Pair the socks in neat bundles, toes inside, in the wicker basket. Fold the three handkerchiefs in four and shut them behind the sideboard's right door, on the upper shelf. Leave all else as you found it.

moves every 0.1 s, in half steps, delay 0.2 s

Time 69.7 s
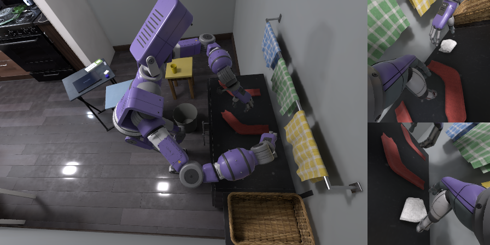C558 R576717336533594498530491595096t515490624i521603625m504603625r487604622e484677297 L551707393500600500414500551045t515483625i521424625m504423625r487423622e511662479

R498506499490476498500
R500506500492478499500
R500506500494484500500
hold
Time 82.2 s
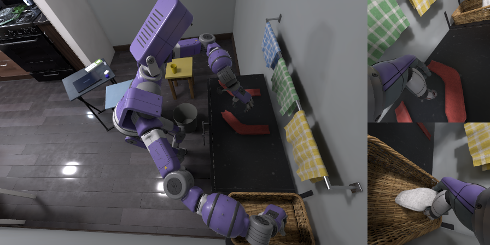C558 R560712253531588465555513582014t516531624i521561625m504560625r487555622e470665282 L551707393500600500414500551045t515483625i521424625m504423625r487423622e511661479

R475516516504500501500
R477518515504500500500
R478520513504500500500
R480520514504500500500
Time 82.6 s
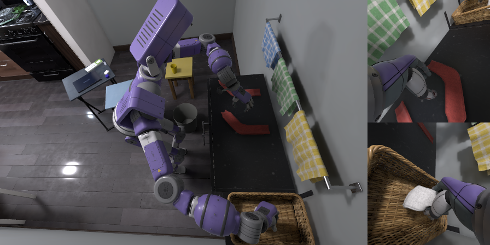C558 R555716257531589467556511582014t516531624i521561625m504560625r487555622e461665279 L551707393500600500414500551045t515483625i521424625m504423625r487423622e511661479

R480520512504500500500
R483518511
R489512506
R494506504502498501500
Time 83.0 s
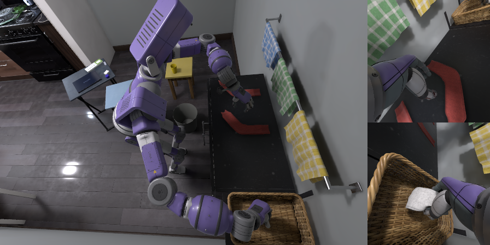C558 R550720259531590469556509582014t516531624i521561625m504560625r487555622e456665278 L551707393500600500414500551045t515483625i521424625m504423625r487423622e511661479

hold
hold
hold
hold
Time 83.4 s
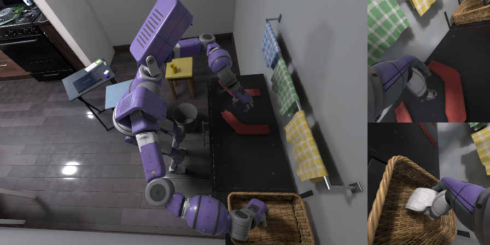C558 R549721260531590470555508583014t516531624i521561625m504560625r487555622e456665278 L551707393500600500414500551045t515483625i521424625m504423625r487423622e511661479

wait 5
R500506500502502501500
R500512500503502503500
R499518502505502508500e518504505
R499522502506502511500
R502522501506502511500
